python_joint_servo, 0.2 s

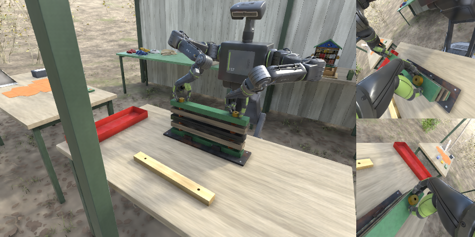R joints 110 19 -113 93 84 -102 137, 511 -144 1012, -1 0 -100, 35 -94 0, 37, tips 15 21 124, 23 72 125, 6 73 125, -10 40 66, -22 39 59. L joints 94 34 -93 67 130 -88 -86, 512 157 1011, 0 -1 -100, 47 88 -1, 36, tips 15 -21 124, 24 -72 125, 6 -72 125, -10 -41 66, -21 -39 60. Torso joints 426. Base. Camera 1331 424 1399, -72 -52 -45, -59 81 0
right.servo_j([1.926, 0.335, -1.971, 1.620, 1.470, -1.775, 2.393])
right.gripper.move(0.037)
right.move_thumb(0.015, 0.021, 0.124)
right.move_index(0.023, 0.072, 0.125)
right.move_middle(0.006, 0.073, 0.125)
right.move_ring(-0.010, 0.040, 0.066)
right.move_little(-0.022, 0.039, 0.059)
left.servo_j([1.640, 0.598, -1.620, 1.161, 2.277, -1.537, -1.509])
left.gripper.move(0.036)
left.move_thumb(0.015, -0.021, 0.124)
left.move_index(0.024, -0.072, 0.125)
left.move_middle(0.006, -0.072, 0.125)
left.move_ring(-0.010, -0.041, 0.066)
left.move_little(-0.021, -0.039, 0.060)
torso.move(0.426)
base.move(0.000, 0.000, 0.000)

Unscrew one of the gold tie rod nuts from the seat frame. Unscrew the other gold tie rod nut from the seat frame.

right.servo_j([1.938, 0.242, -2.032, 1.446, 1.665, -1.837, 2.600])
right.move_thumb(0.015, 0.020, 0.124)
right.move_middle(0.005, 0.073, 0.125)
right.move_little(-0.021, 0.039, 0.060)
left.servo_j([1.640, 0.470, -1.621, 1.002, 2.255, -1.760, -1.809])
left.move_thumb(0.014, -0.021, 0.124)
left.move_middle(0.006, -0.073, 0.125)
left.move_little(-0.021, -0.039, 0.059)
